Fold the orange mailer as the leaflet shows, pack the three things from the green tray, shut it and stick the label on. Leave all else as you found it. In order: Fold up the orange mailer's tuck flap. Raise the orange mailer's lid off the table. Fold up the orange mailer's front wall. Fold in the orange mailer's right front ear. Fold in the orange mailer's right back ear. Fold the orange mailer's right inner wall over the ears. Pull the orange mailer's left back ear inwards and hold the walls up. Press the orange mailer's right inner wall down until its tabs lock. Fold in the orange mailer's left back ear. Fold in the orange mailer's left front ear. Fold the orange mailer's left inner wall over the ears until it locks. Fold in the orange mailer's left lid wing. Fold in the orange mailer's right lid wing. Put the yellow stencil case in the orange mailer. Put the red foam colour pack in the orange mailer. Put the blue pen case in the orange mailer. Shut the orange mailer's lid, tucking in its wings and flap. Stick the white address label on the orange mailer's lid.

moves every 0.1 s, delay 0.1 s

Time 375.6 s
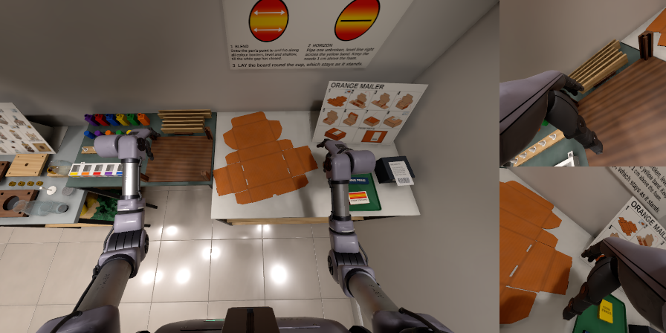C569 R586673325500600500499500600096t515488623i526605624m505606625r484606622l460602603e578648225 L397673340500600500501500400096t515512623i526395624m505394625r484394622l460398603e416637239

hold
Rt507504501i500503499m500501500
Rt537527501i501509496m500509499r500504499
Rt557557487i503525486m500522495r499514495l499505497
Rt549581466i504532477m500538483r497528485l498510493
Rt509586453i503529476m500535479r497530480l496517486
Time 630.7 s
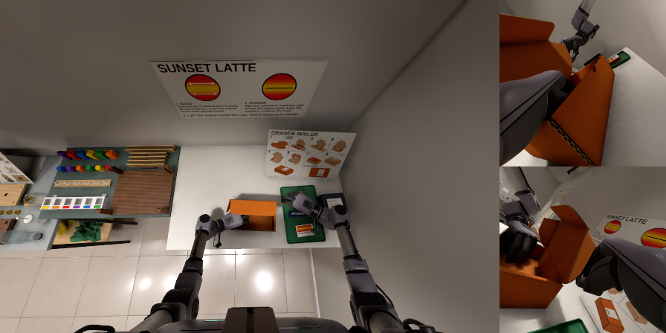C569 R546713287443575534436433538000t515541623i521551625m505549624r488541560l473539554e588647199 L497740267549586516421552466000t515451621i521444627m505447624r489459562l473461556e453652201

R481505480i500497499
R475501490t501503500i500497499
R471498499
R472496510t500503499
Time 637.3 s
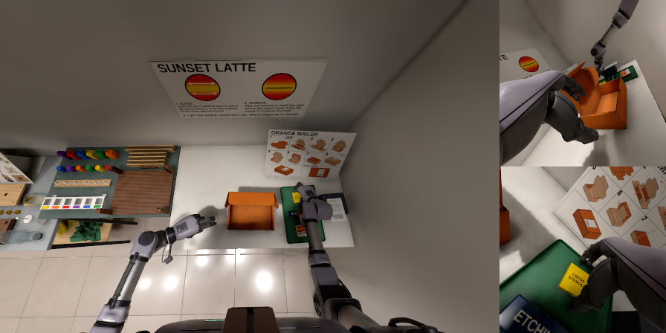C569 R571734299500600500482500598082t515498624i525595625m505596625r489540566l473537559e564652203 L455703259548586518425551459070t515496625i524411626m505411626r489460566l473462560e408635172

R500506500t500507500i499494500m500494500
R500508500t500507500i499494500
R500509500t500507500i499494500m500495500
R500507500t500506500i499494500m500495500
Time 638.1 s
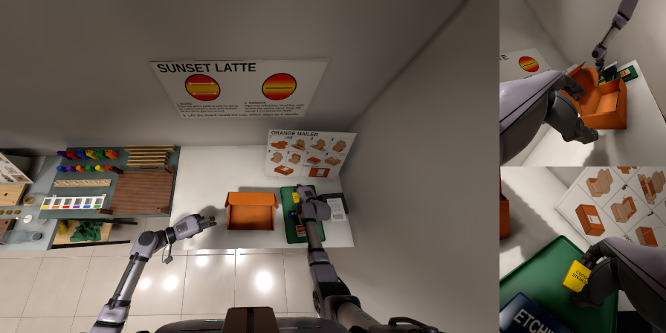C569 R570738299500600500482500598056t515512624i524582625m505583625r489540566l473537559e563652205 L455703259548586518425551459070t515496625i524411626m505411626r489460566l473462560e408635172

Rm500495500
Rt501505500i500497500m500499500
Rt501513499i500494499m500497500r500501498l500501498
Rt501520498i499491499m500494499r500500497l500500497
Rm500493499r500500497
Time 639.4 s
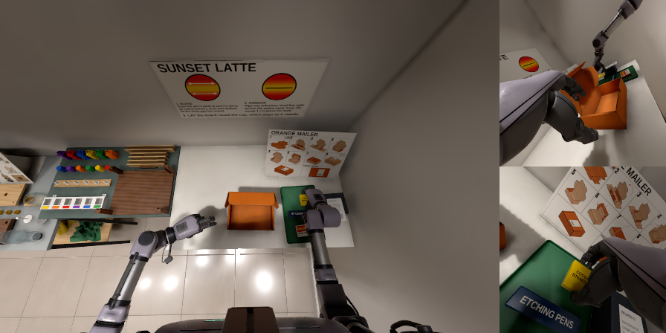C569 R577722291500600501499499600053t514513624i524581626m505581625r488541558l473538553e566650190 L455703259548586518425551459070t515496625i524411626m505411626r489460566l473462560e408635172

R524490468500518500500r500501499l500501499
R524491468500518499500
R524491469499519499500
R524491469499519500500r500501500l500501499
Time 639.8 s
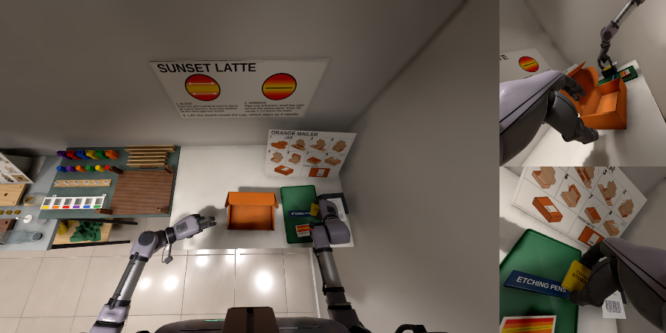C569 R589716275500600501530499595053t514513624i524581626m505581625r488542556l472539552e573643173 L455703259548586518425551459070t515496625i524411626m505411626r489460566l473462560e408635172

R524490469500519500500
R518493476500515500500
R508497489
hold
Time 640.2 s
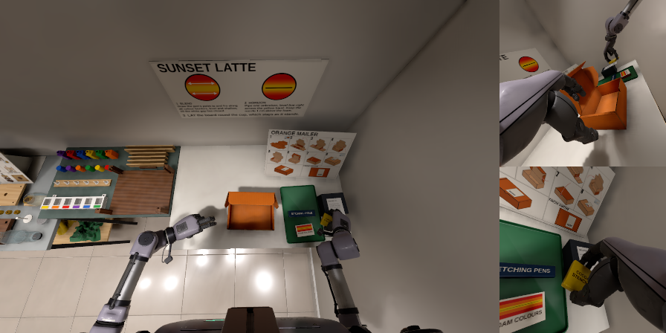C569 R597712264500600500552500585053t514513624i524581626m505581625r488543556l472540551e578638166 L455703258548586518425551459070t515496625i524411626m505411626r489460566l473462560e408635172

R500500500500500499500
R500500500
hold
B497501503
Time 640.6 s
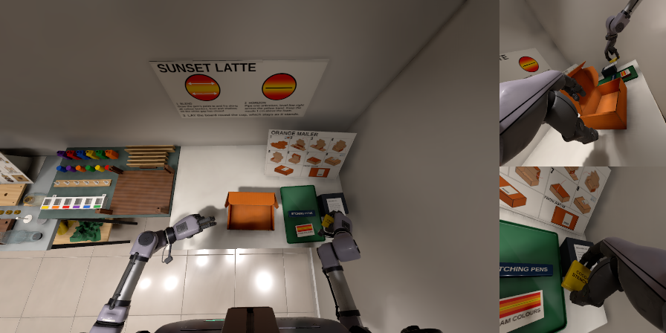C569 R597712264500600500552500585053t514513624i524581626m505581625r488543556l472540551e578638165 L455703259548586518425551459070t515496625i524411626m505411626r489460566l473462560e408635172

B489504513
B478509528
B467513542
B456516554
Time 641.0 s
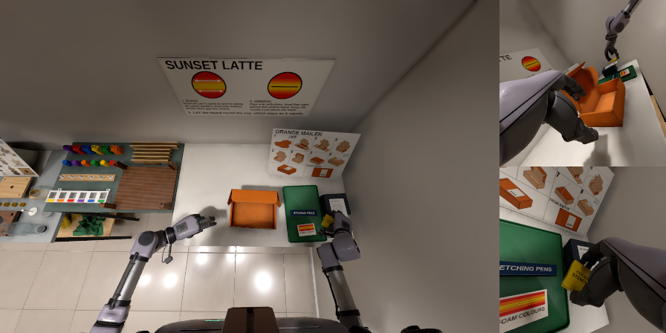C569 R592714262500600500550500587053t514513624i524581626m505581625r488543556l472540551e575640162 L449704252548586520426551456070t515496625i524411626m505411626r489460566l473462560e405636160

B448518563
B444520569
B441521572
B441520572
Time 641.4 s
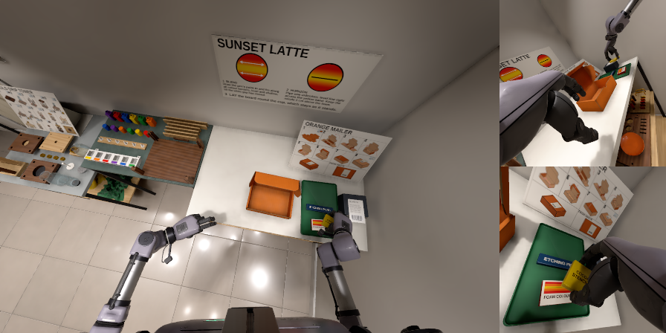C569 R595715261501600500548500588053t514513624i524581626m505581625r488543556l472540551e580641161 L453705249547586521427551455070t515496625i524411626m505411626r489460566l473462560e411637154

B443519570
B448518565
B456516555
Rt503518497 B466513543
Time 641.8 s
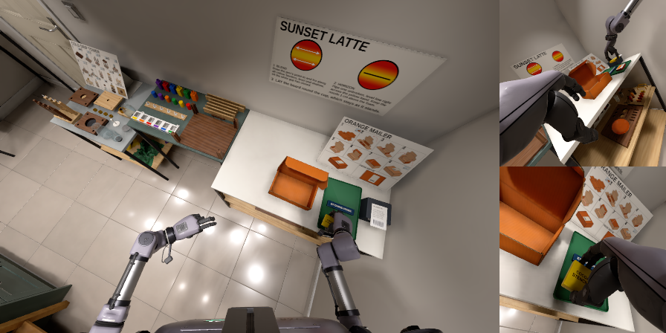C569 R588713258501600500550500587053t514513624i524581626m505581625r488543556l472540551e571639160 L446703249548586519426551457070t515496625i524411626m505411626r489460566l473462560e402635162

B476509530
B488505515
hold
hold
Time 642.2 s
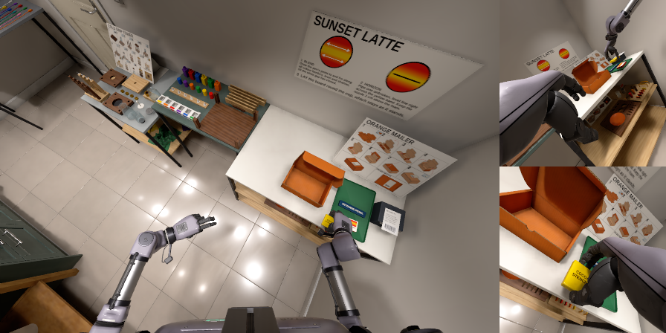C569 R596717261501600500553500585053t515513624i524581626m505581625r488543556l472540551e576643163 L454707257548586518424551459070t515496625i524411626m505411626r489460566l473462560e406639171

hold
hold
Rt501518497
hold
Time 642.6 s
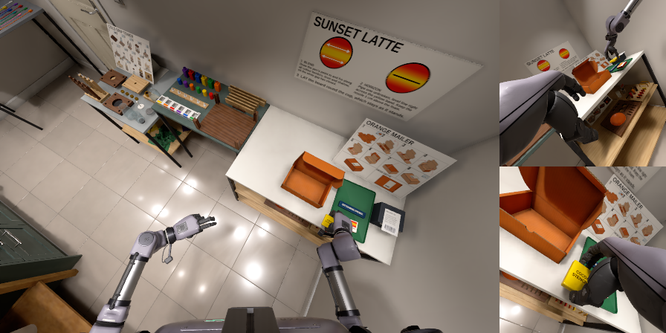C568 R596717261500600500553500585053t515513624i524581626m505581625r488543556l472540551e576643163 L454707257548586518424551460070t515496625i524411626m505411626r489460566l473462560e406639171

hold
R490501519
R479502538
R473502547
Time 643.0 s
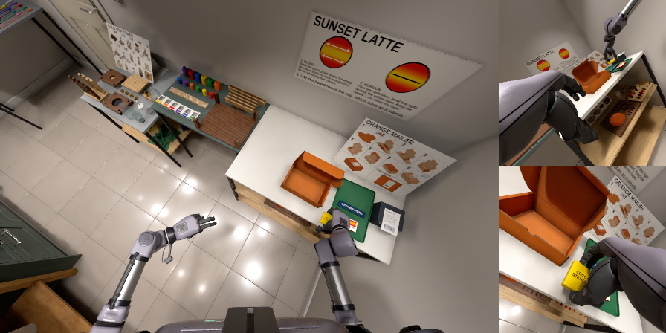C568 R592717269500600500553499585053t515513624i524581626m505581625r488543556l472540551e570648170 L454707257548586518424551460070t515496625i524411626m505411626r489460566l473462560e406639171

R475503545
R476503544
R475502545
R475502545
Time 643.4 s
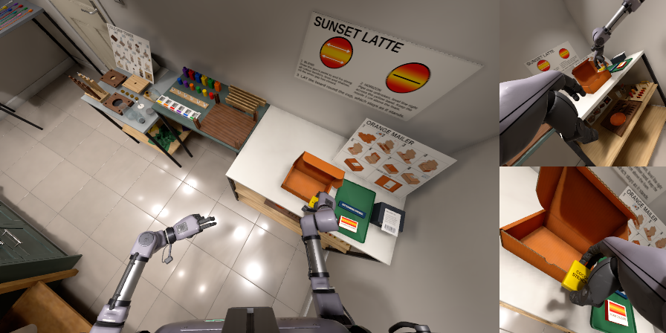C568 R581719288500600500553500585053t515513624i524581626m505581625r488543556l472540551e557655188 L454707257548586518424551460070t515496625i524411626m505411626r489460566l473462560e406639171

R476504546
R478505546t500518498
R481508545
R491518538
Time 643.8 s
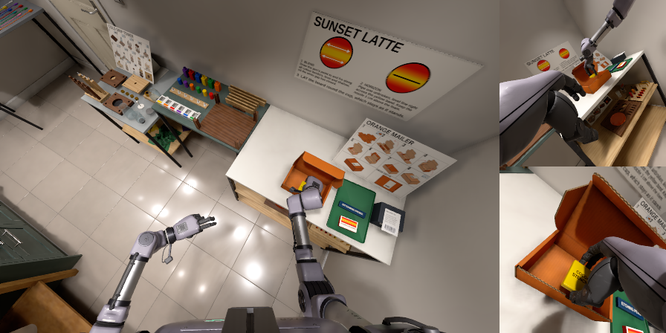C568 R573721306500600500553500585053t514513624i524581626m505581625r488543556l472540551e551656204 L454707257548586518424551460070t515496625i524411626m505411626r489460566l473462560e406639171

R501530530
R505541519
R504545508
R502536501
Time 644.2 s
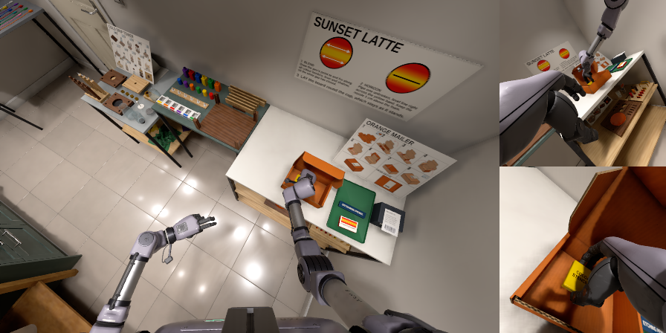C568 R573735318501600500553500585053t514513624i524581626m505581625r488543556l472540551e552655221 L454707257548586518424551460070t515496625i524411626m505411626r489460566l473462560e406639171

R501521499
R501508499
R501503499
R501501499500500501500t503518497
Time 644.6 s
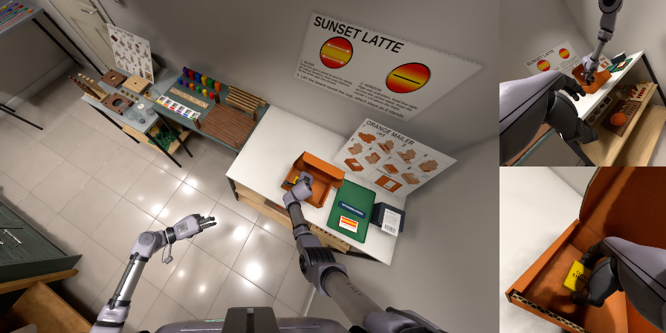C568 R573743318500600500553500585053t514513624i524581626m505581625r488543556l472540551e554654227 L454707257548586518424551460070t515496625i524411626m505411626r489460566l473462560e406639171

hold
hold
Rt501514499i500493500m500494499
Rt500505500i500498500m500498500
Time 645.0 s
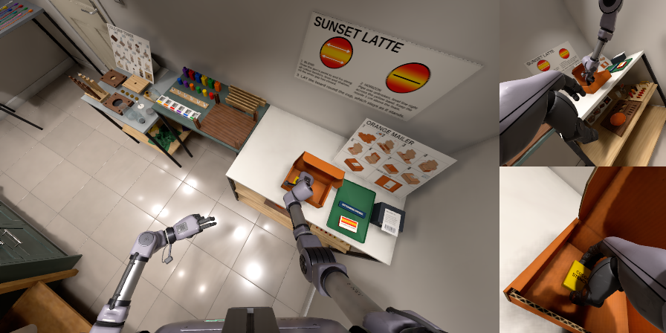C568 R573743318500600500553500585053t515513624i524581626m505581625r488543556l472540551e554654227 L454707257548586518424551460070t515496625i524411626m505411626r489460566l473462560e406639171

Rt499500500i500501500m500501500
Rt500499500
Ri500501500m500501500
Rt500499500m500501500
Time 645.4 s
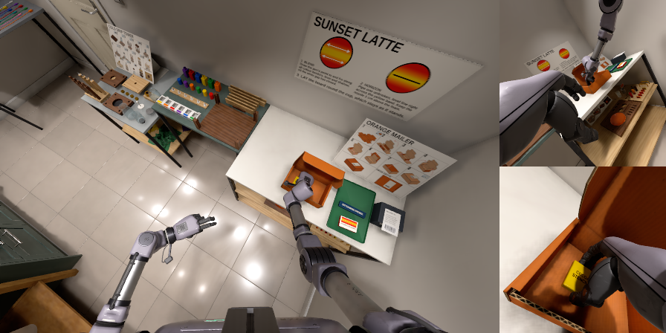C568 R573743318500600500553500585057t514511624i524583626m505583625r488543556l472540551e554654227 L454707257548586518424551460070t515496625i524411626m505411626r489460566l473462560e406639171

Rt500497500i500503500m500503500
Rt500493500i501506500m500506500r500499503l500499502
Rt501495500m500505500r500498506l500499504
Ri500503500r500498507l500499504
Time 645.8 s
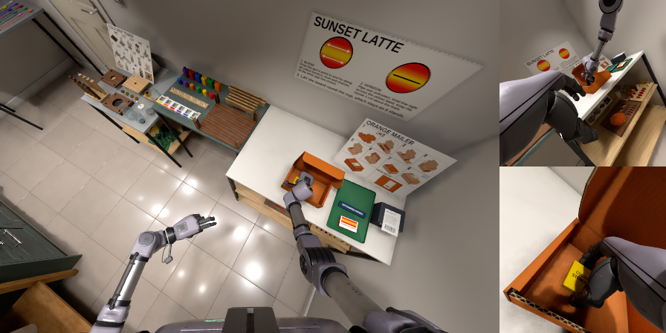C568 R573743318500600500553500585066t514506624i524587626m505587625r488542558l472539552e554654227 L454707257548586518424551460070t515496625i524411626m505411626r489460566l473462560e406639171

Rr500499505l500499505
Rr500499504l500499504
R500496500l500499504
R500477499
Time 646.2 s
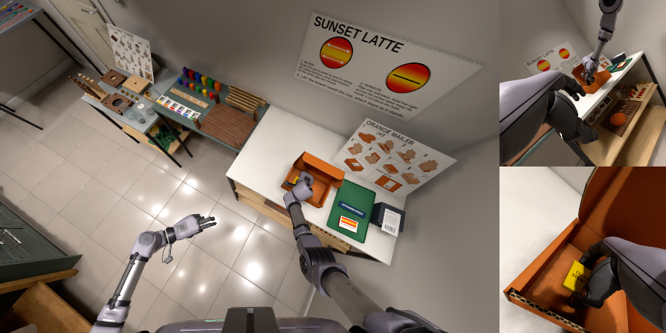C568 R573742318500600500553500585069t515505624i524589626m505589625r489540565l473538558e554654227 L454707257548586518424551460070t515496625i524411626m505411626r489460566l473462560e406639171

R498458496
R492451489
R490455480
R500468468
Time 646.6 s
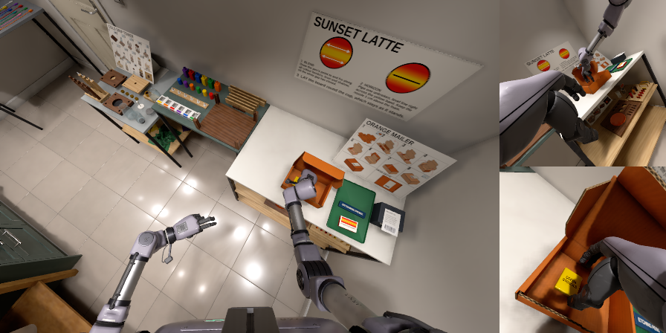C568 R570723313500600501553500585069t515505624i524589626m505589625r489540566l473538560e549656213 L454707257548586518424551460070t515496625i524411626m505411626r489460566l473462560e406639171

R514481459
R525489455
R531493455
R534496459
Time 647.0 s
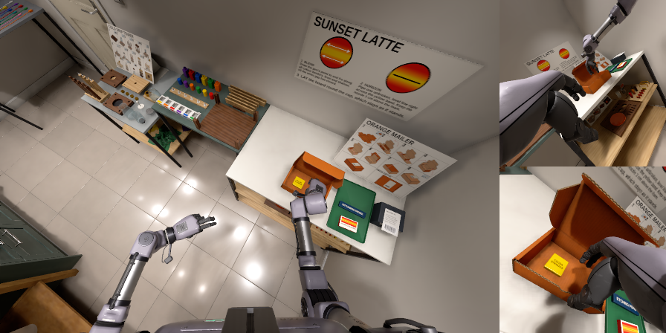C568 R579717294500600500553500585069t515505624i524589626m505589625r489540566l473538560e555656194 L454707257548586517424551460070t515496625i524411626m505411626r489460566l473462560e406639172

R535498460499499500500
R537499460
R539499462500498500500
R540499464500498500500
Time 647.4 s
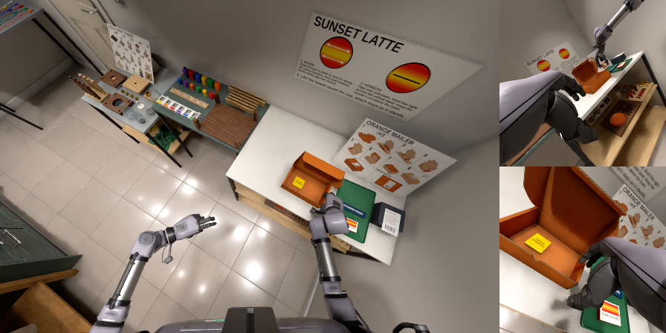C568 R593717279500600500552500585069t515505624i524589626m505589625r489540566l473538560e568652181 L454707257548586517424551460070t515496625i524411626m505411626r489460566l473462560e406639172

R542500466500497500500
R542501469500496500500
R544502469500496499500
R544502471500496500500
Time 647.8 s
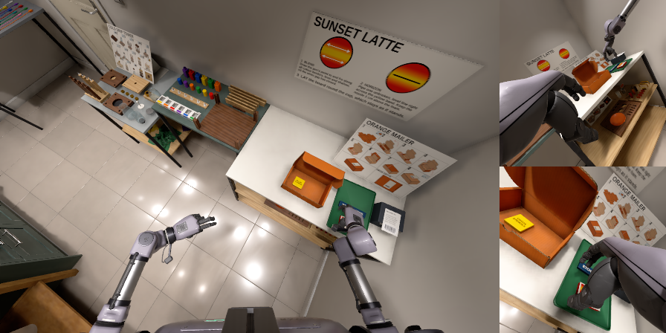C568 R613717263500600500547500588069t515505624i524589626m505589625r489540566l473538560e596636166 L454707257548586518424551460070t515496625i524411626m505411626r489460566l473462560e406639172

R545502472500495500500
R547502472500494500500
R543502473500495500500
R526501483500497500500
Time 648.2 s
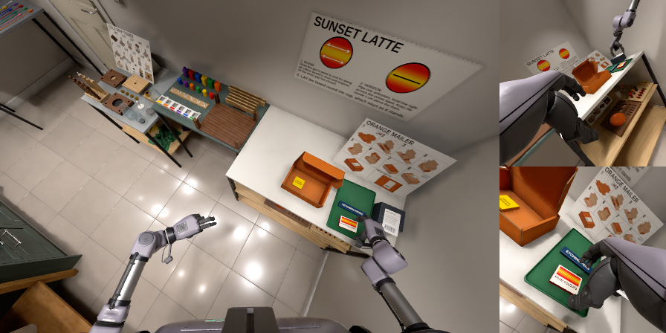C568 R631717252500600500540500591069t515505624i524589626m505589625r489540566l473538560e612623164 L454707257548586518424551460070t515496625i524411626m505411626r489460566l473462560e406639172

R508501495
hold
hold
R499513508t500498500i500502500m500502500
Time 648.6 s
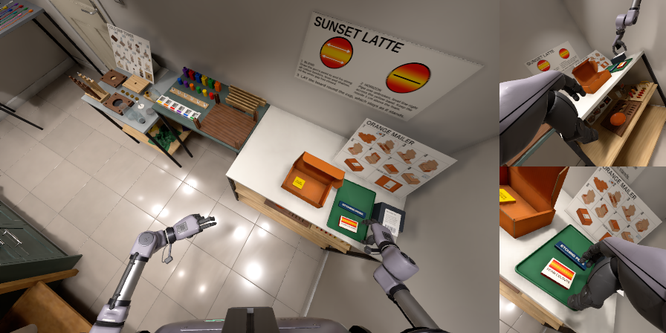C568 R635718249500600500539500592069t515505624i524589626m505589625r489540566l473538560e617618165 L454707257548586518424551460070t515496625i524411626m505411626r489460566l473462560e406639171

R496526517t500494500i501505500m500505500
R493531522t500494500i501506500m500506500
R495531519
R497532515t500498500
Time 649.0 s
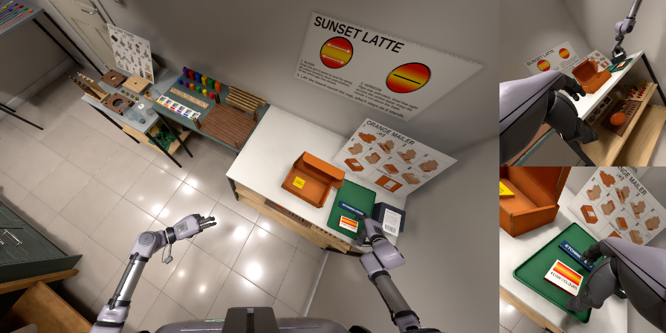C568 R633730257499600500539500592080t515499624i525595626m505595625r489540566l473538560e605634172 L454707257548586518424551460070t515496625i524411626m505411626r489460566l473462560e406639171

R497531511
R498520505
hold
hold
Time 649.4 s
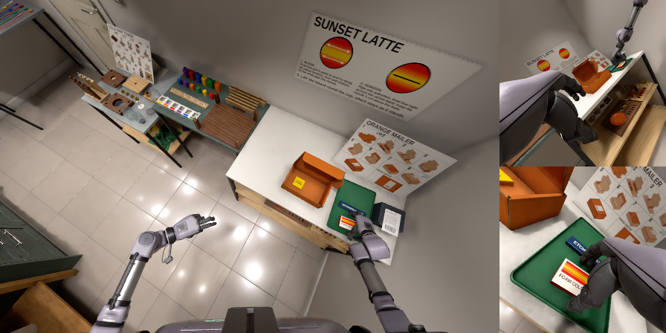C568 R632739260500600500539500592082t515498624i525595626m505595625r489540566l473538560e599641179 L454707257548586518424551460070t515496625i524411626m505411626r489460566l473462560e406639171

hold
hold
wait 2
R500499501
hold
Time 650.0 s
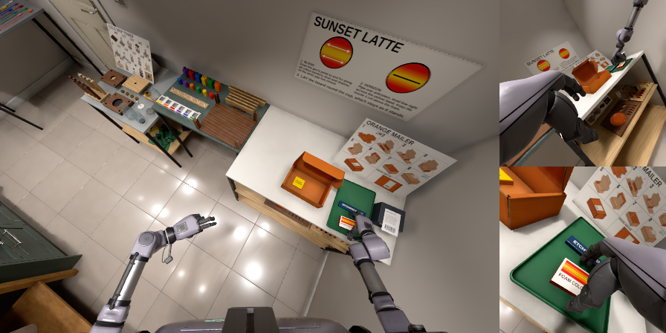C568 R632739260500600500539500592082t515498624i525595626m505595625r489540566l473538560e599641178 L454707257548586518424551460070t515496625i524411626m505411626r489460566l473462560e406639171

hold
hold
R500504500t500504500i500498500m500496500
R500508500t500505500i500497500m500495500
R500509500t500505500i500497500m500495500
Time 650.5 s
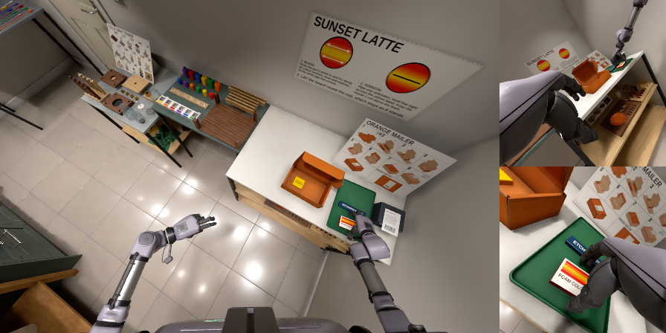C568 R632740260500600500539500592078t515500624i525594626m505593625r489540566l473538560e598642180 L454707257548586518424551460070t515496625i524411626m505411626r489460566l473462560e406639171

R500508500t500505500i500497500m500495500
R500505500t500505500i500497500m500495500
Rt500505500i500497500m500495500
Rt500504500i500497500m500495500
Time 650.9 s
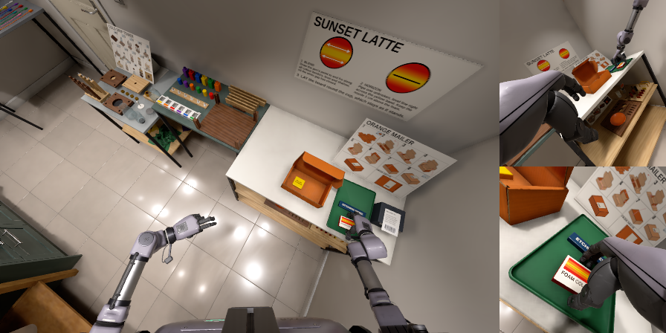C568 R632743260500600500539500592068t515506624i524590626m505587625r489540566l473538560e597643181 L454707257548586518424551460070t515496625i524411626m505411626r489460566l473462560e406639171

Rt500504500i500497500m500495500
Rt500504500i500496500m500495500
Rt500504500m500495500
Rt500504500i500496500m500495500
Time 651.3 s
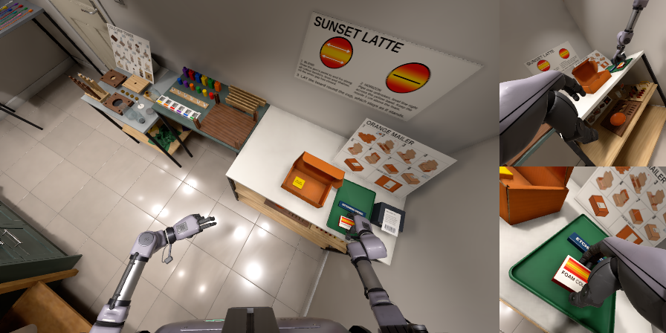C568 R632743260500600500539500592058t515511624i524586626m505581625r489540566l473538560e597643181 L454707257548586518424551460070t515496625i524411626m505411626r489460566l473462560e406639171

Rt500499500i500496500m500501500
Ri500496500m500501500
Ri500496500
R500497500i500495500
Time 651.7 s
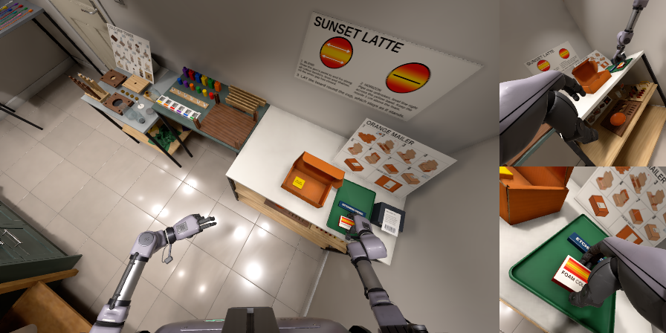C568 R632743260500600500539500592056t515510624i524581626m505581626r489540566l473538560e597643181 L454707257548586518424551460070t515496625i524411626m505411626r489460566l473462560e406639171

R499479500i500495500
R497459501t500502500i500499500m500499500
R488453505t500509499i500497499m500495499r500500499l500500499
R476457510500501500500t501516499i500494499m500492499r500500497l500500497
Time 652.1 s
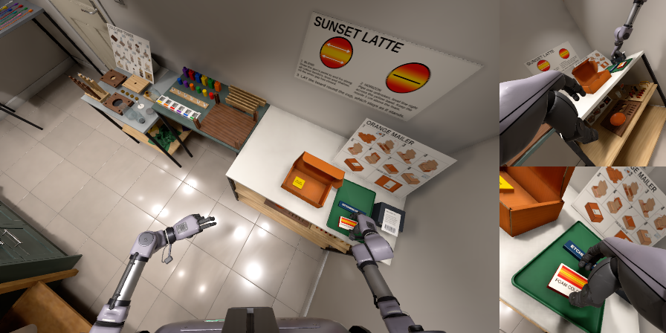C568 R630728261500600500539500592050t515513624i523577626m505579625r489540565l473538559e603636173 L454707257548586518424551460070t515496625i524411626m505411626r489460566l473462560e406639171

R463471514500503500500t500501500i500496500m500498500r500500501l500499500
R455481516500505500500t500499500i500496500m500497500l500500501
R452491518500507501500t500500501i500496500m500496500
R452496521500507501500t500504500i500495500
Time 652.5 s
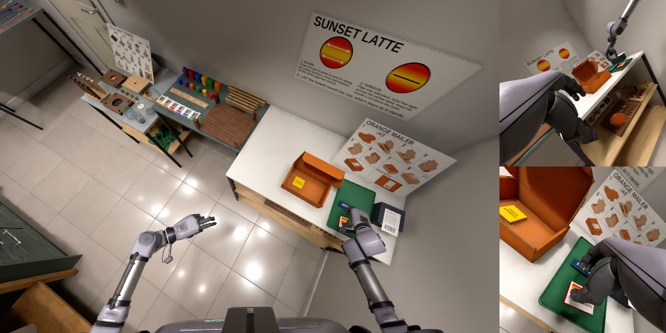C568 R612719268500600500546500589039t515518624i523571625m505573625r489540566l473538559e593640171 L454707257548586518424551460070t515496625i524411626m505411626r489460566l473462560e406639171

R456498527500506500500t500504500i500496500m500496500
R460499532500505500500t500505500i500496500m500496500
R466500539500503500500i500496500m500496500
R473502544t500504500i500496500m500496500
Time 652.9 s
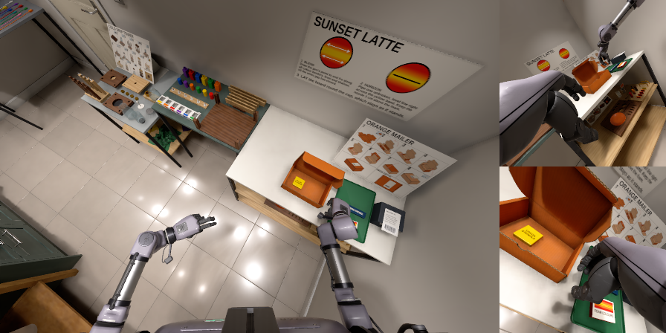C568 R595719281500600500552500585028t515524624i522565625m505568625r489540566l473538559e572652182 L454707257548586518424551460070t515496625i524411626m505411626r489460566l473462560e406639171

R479504548500501500500t500505500i500496500m500496500
R484508547t500505500i500496500m500496500
R494519542t500505500i500496500m500496500
R503531533t500505500i500495500m500496500
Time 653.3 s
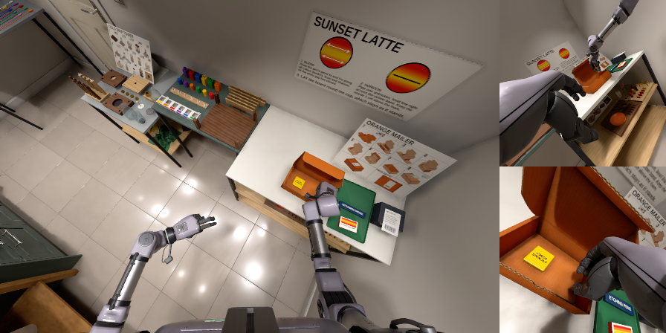C568 R589723302500600500553500585018t515529624i522560625m505563625r489540566l473538559e563656202 L454707257548586518424551460070t515496625i524411626m505411626r489460566l473462560e406639171

R506541519t500504500i500495500m500496500
R505546508t500505500i500495500m500496500
R503536501t500505500i500495500m500496500
R502522499t500505500i500495500m500496500
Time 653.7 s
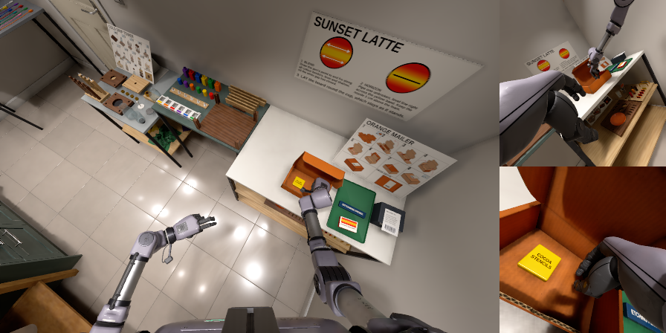C568 R590740307500600499553501585006t515535624i521554625m505558625r489540566l473538559e564656215 L454707257548586518424551460070t515496625i524411626m505411626r489460566l473462560e406639171

R501509499t500505500m500496500
Rt500505500m500496500
Rt500505500m500495500
Rt500504498i500497499m500498499r500500499
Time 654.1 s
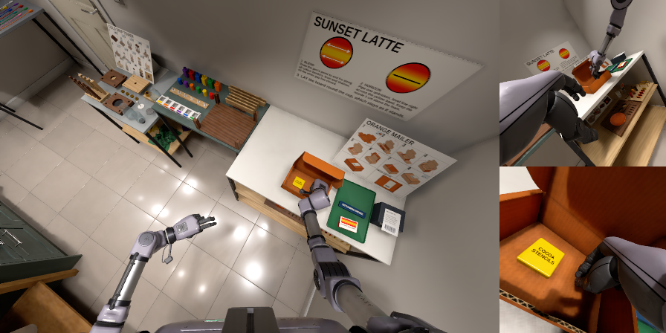C568 R590743307500600500553500585000t515540625i521552626m505553625r489540566l473538559e564656216 L454707257548586518424551460070t515496625i524411626m505411626r489460566l473462560e406639171

R500497499t500506498i500496499m500498499l500500499
R499479498t500495500i501507501m500510501
R498461496t500473502i502523502m500526503l500499500
R495453491t501463501i504540500m500536501r500500501l500500501
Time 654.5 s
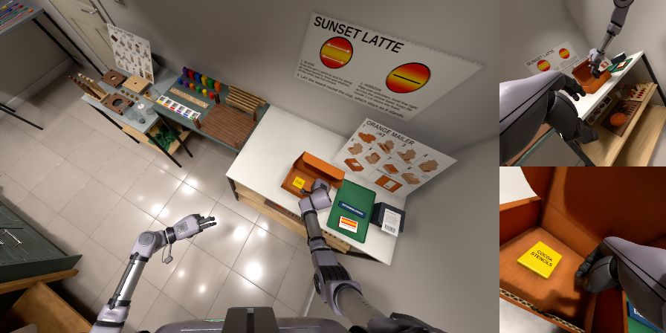C568 R590737306500600500553500585003t515538624i521555626m505557625r489540566l473538559e564656214 L454707257548586518424551460070t515496625i524411626m505411626r489460566l473462560e406639171

R492456484t500465499i503532499
R494466472i502521497m500519498
R501476461i501508499
R511486455
